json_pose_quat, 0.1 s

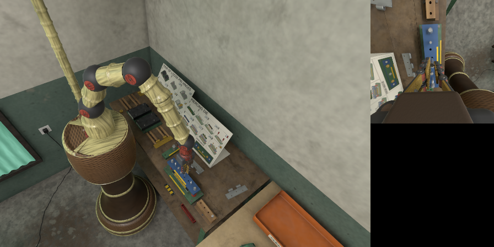R 404 -363 1006, -1 0 -100, -98 -22 1, 10. Base. Camera 113 -937 2173, 29 58 -76, 91 -41 3
{"arm": {"position": [0.404, -0.363, 1.006], "rotation": [0.003, 0.780, -0.625, -0.001], "gripper": 0.010}, "base": [0.000, 0.000, 0.000]}

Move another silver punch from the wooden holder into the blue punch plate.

{"arm": {"position": [0.403, -0.362, 1.000], "rotation": [0.003, 0.780, -0.625, 0.000], "gripper": 0.000}}
